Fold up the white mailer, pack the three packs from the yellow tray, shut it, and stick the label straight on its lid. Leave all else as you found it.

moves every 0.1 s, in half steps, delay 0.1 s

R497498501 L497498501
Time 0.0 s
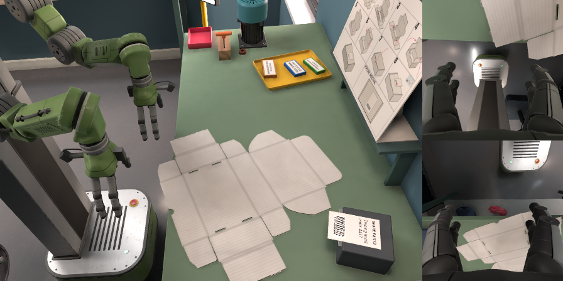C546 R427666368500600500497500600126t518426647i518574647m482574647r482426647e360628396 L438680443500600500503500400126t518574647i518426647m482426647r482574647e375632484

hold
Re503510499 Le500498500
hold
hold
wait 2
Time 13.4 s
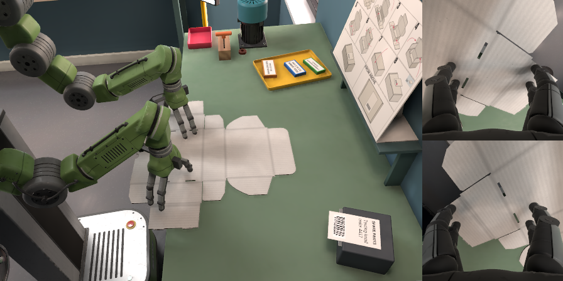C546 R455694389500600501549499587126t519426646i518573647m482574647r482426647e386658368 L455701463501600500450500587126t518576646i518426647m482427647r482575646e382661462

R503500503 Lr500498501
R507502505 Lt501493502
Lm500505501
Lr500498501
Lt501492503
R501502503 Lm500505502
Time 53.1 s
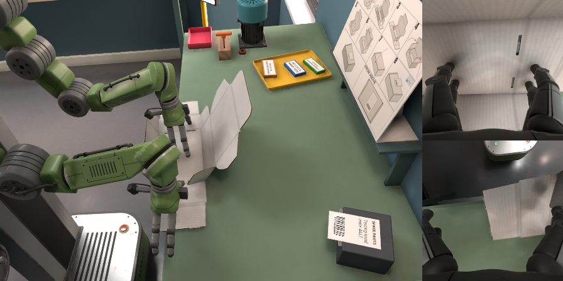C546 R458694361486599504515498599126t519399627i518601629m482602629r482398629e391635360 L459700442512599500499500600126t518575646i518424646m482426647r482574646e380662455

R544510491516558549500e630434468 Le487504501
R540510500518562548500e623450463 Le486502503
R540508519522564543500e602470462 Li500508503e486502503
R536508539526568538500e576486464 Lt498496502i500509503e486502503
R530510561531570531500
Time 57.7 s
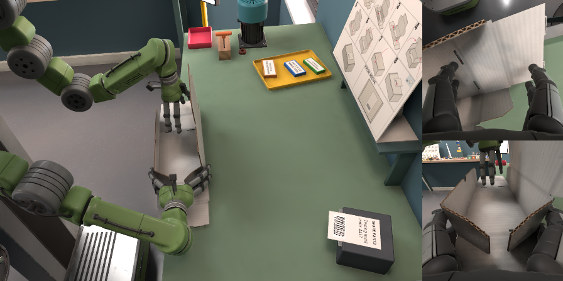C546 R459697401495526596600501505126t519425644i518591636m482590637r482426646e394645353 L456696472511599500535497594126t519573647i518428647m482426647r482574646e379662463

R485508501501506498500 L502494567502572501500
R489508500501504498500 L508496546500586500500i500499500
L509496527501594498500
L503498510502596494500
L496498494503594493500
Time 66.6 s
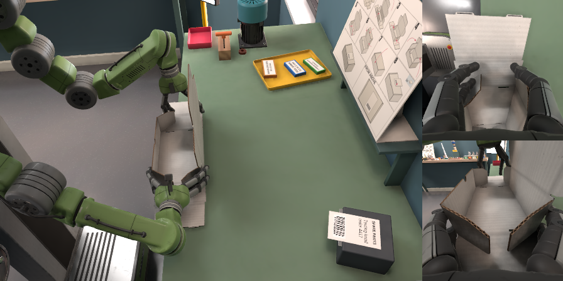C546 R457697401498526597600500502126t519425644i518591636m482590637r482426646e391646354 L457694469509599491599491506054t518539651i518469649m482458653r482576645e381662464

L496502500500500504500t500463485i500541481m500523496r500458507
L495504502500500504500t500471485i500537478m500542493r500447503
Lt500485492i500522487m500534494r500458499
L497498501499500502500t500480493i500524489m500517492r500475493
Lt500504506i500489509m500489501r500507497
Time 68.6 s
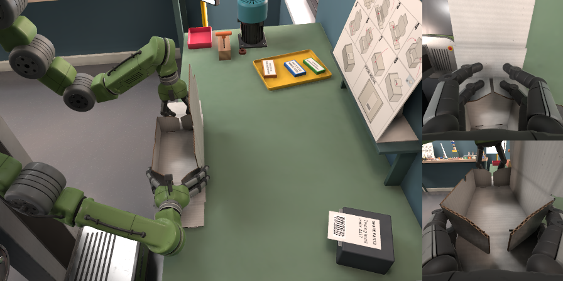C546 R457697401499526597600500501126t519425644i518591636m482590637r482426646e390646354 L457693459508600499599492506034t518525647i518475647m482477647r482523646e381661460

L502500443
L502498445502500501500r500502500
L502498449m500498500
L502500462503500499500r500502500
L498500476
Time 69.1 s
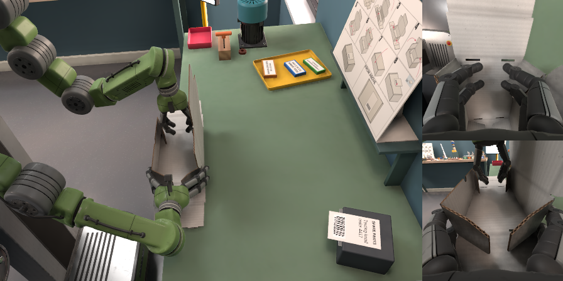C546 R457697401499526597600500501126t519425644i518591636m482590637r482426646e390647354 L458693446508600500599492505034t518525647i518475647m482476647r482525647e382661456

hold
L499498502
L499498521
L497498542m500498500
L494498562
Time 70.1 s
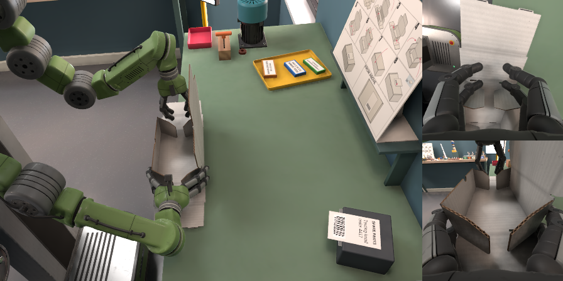C546 R457697401499526597600500501126t519425644i518591636m482590637r482426646e390647354 L454691468504599490596499526034t518525647i518475647m482474646r482526647e382658464

L473482571465432519500
L471484570464432521500
L471494566464434521500
L468508561467438524500
L467524554469444525500
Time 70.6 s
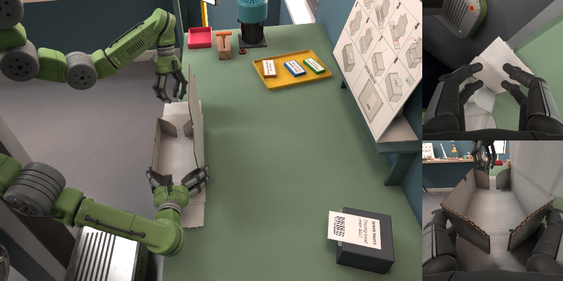C546 R457697401499526597600500501126t519425644i518591636m482590637r482426646e390647354 L447689485501591459562531572034t518525647i518475647m482475647r482525647e380647474

L466534549471448525500
L464540549472450528500
L464542549472450528500
L465542547473450526500
L466538545476452525500
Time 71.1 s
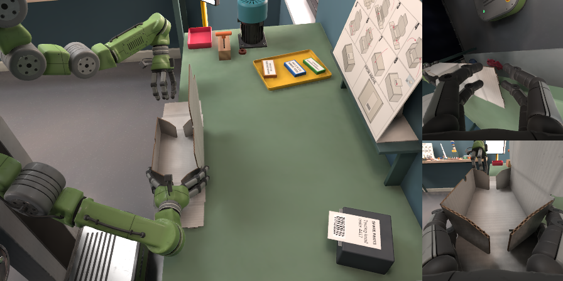C546 R457697401499526597600500501126t519425644i518591636m482590637r482426646e390647354 L438699498504577437514562577034t518525647i518475647m482475647r482525647e380645484

L471530536480462520500
L480522525485474516500
L489512513493486508500
hold
hold
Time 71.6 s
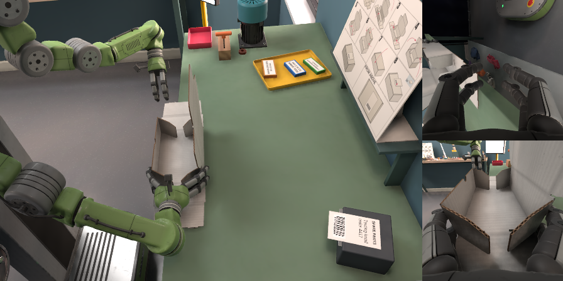C546 R457697401499526597600500501126t519425644i518591636m482590637r482426646e390647354 L434704503510570429490571569034t518525647i518475647m482475647r482525647e379645489

L498498499502500501500
Le509454510
hold
hold
L504510500500502500500t500501500i500499500m500499500r500501500
L507524498t500503500i500497500m500497500r500503500
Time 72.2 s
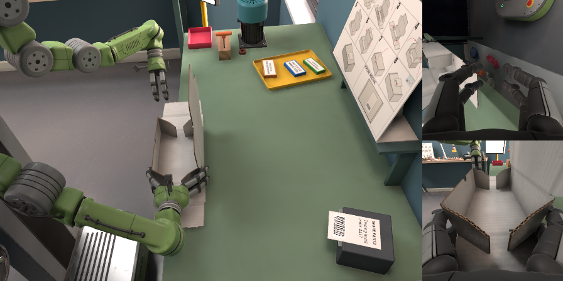C546 R457697401499526597600500501126t519425644i518591636m482590637r482426646e390647354 L434704503510571430490571570034t518525647i518475647m482475647r482525647e379645490

L507546498500502500500
L505562498
L502566494
L499558487
L498532478
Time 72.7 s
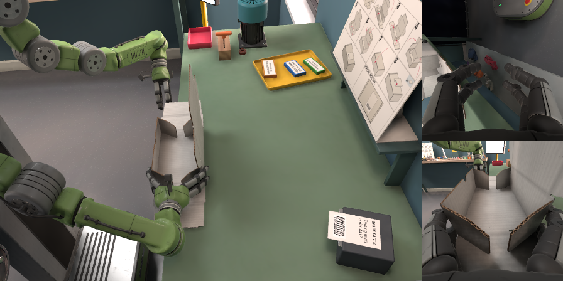C546 R457697401499526597600500501126t519425644i518591636m482590637r482426646e390647354 L435718502508570429491571569040t518528647i518472647m482472647r482528647e382651491

L499504474
L500478478
L499462487
L500452489
L500452489
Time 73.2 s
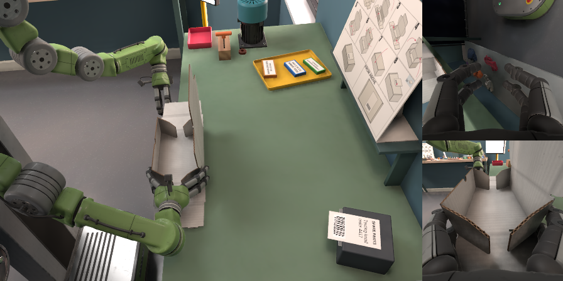C546 R457697401499526597600500501126t519425644i518591636m482590637r482426646e390647354 L435715498509571430490571570040t518528647i518472647m482472647r482528647e379651486

L501452487
L499452485
L499452480496502499500
L501454475494504500500
L502454467485504499500
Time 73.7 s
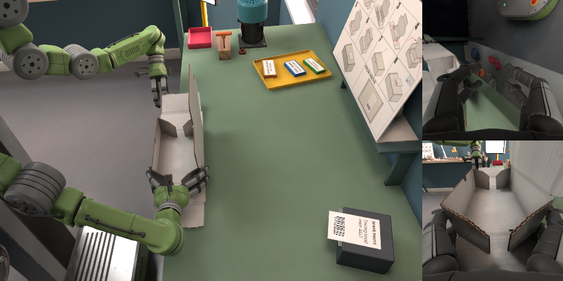C546 R457697401499526597600500501126t519425644i518591636m482590637r482426646e390646354 L435703494509570429491572569040t518528647i518472647m482473646r482528647e377646483

L503456458479506499500
L508458456477508498500
L514462458477510498500
L513470464481508499500
L511480476487506499500
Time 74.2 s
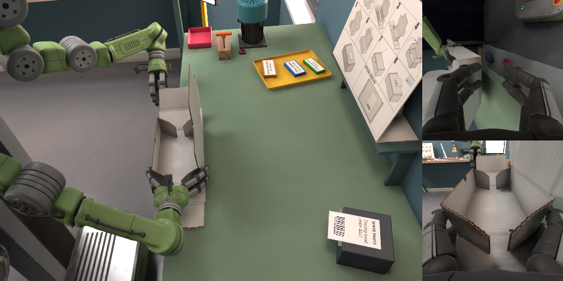C546 R457697401499526597600500501126t519425644i518591636m482590637r482426646e390646354 L438692483505556417496583556040t518528647i518472647m482473646r482528647e380638484

L507490488
Re500506500 L501496496498502499500m500498501e511476506
hold
hold
Lm500498500
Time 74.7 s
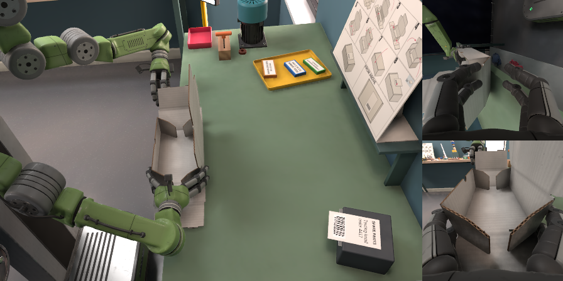C546 R457697401499526597600501501126t519425644i518591636m482590637r482426646e390647354 L439690481503553415498585553040t518528647i518472647m482472647r482528647e382634485

R495508502m500491505 L501498498
Rt500496499i500492504m500494503r500510503 L510498497
R496508505500498500500t500488495i500497501m500498500r500493496 L523496496
R500506506t500484492i500500499m500502498r500484490 L541496494501500496500
R502504507500496500500t500488493i500501499m500502498r500483489 L553494495501500492500
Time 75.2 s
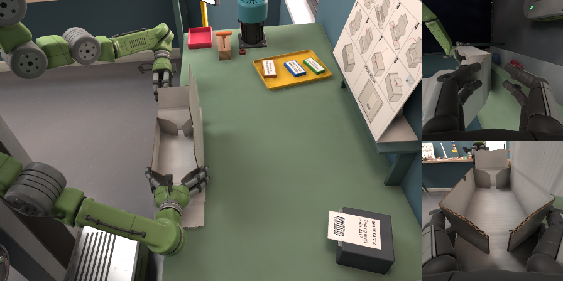C546 R457698402498526596600501502126t519414639i518591636m482590636r482419642e391647354 L444689480504553415498585553040t518528647i518472647m482471647r482528647e385634486

R504498506t500493495r500487491 L560494493501500481500m500499500
R502498505r500495497 L558494494502500473500
R499498502501498498500t500499499 L555496491503498469500m500500499
R497498501t500501500 L549496489502498471500
Ri500498501 L535494481502498477500
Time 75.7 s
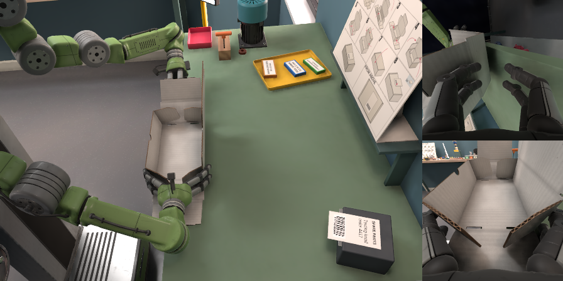C546 R458698403497526597600500504126t519407634i518593634m482592635r482408635e393646354 L460688478515552416517583553040t518528647i518472647m482472646r482528647e390639486

L520494471501498485500
Rm500499500r500501500 L507492464
Rt500503502i500494503m500494503r500506503 L500492461501500496500
Rt500505503i500493504m500492504r500507504 L496492460503500497500m500498501
Rr500506504 L496492460
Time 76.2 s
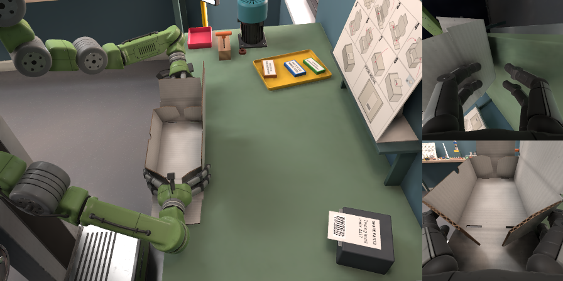C546 R458698403497526597600500504126t519409635i518590635m482587637r482412637e393647354 L463687470519552416522581555040t518528647i518472647m482472646r482528647e387642481

Rt500504503i500494504m500495503r500505503 L498490461503498499500
Ri500495503m500498502r500503501 L498490461
Rt500501501i500498502m500500501r500499500 L499492459501500498500
Rt500500499i500500501m500501499r500497498 L498492461503500497500m500501500
Rt500499499i500500501m500502499r500496498 L499490459508498495500i500495501
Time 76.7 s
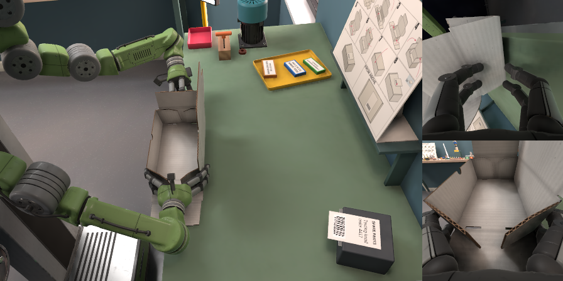C546 R458698402497526597600500503126t519409635i518592635m482585639r482415639e393646354 L463685460520554418523579557034t518528647i518478645m482474646r482528647e382644475

Ri500497501m500503498r500497498 L497490458513494494500i500492502
Rt500502502i500494503m500502499 L496492464512494496500i500489503m500496501
Rt500507505i500491505m500497502r500507504 L496496471510496497500i500484505m500493502
Ri500491505m500495503r500507504 L498500478505498498500i500480506m500490503
L498506482503498499500i500477507m500488503
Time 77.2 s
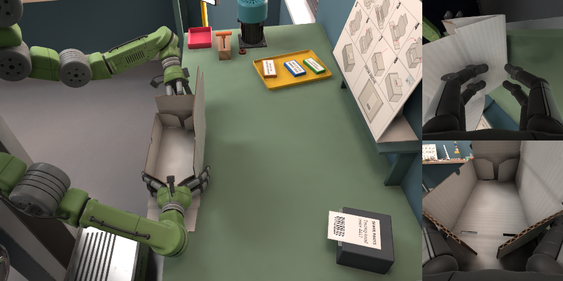C546 R458698401497524597600500503126t518405632i518591635m482585639r482411636e393646353 L462682455524560424524572565027t518528647i518485642m482480645r482528647e377645470

Li500474507m500486503
Li500471507m500485503
R499498515496498500500 Li500469507m500483503
Ri500493504m500499500 Li500466507m500482503
Ri500494504r500506503 Li500465505m500483502
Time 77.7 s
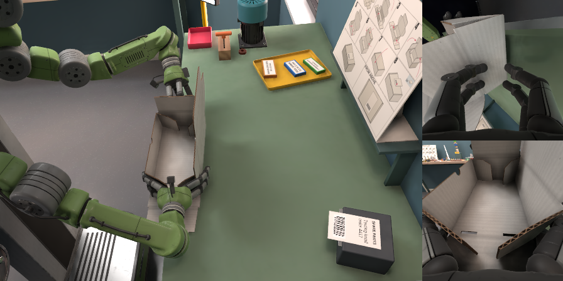C546 R458698401497524597600500504126t518405632i518590635m482584640r482410636e394646353 L462682455524560424524572565030t518528647i518482644m482476646r482528647e377645470

Li500463505m500483502
Li500462504
Ri500492505m500499501r500507504 Li500462504m500485502
Li500462503
R497500520 Li500462502
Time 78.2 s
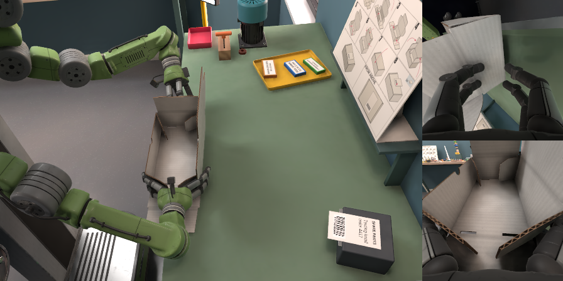C546 R459698400497524597600500503126t518405632i518592634m482583640r482409635e394646353 L462682456524560424524572565035t518528647i518477646m482470647r482528647e377645471

Lm500488502
Li500462501m500489501
Li500462501m500490501
Li500462501m500491501
Li500462501m500492501
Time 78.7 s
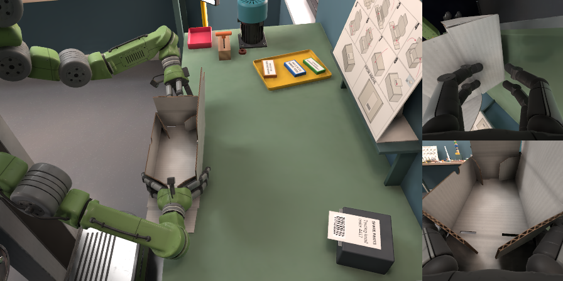C546 R458698400496523597600500504126t518404631i518591635m482583640r482409635e394646353 L462682456524560424525572565037t518528647i518475645m482468647r482528647e377645471

Li500462501m500493502
Lm500494502
Li500462501m500495502
Lm500496502
Lm500496501
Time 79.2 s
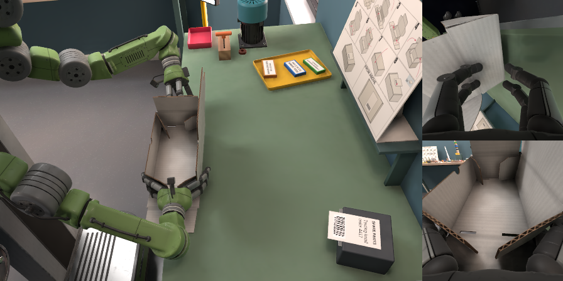C546 R458698400496523597600501504126t518404631i518591635m482583640r482409635e394646353 L463682456524560424525572565037t518528647i518475645m482469647r482528647e377645471

Lm500497501
hold
Li500461501m500498501
hold
Lm500499501
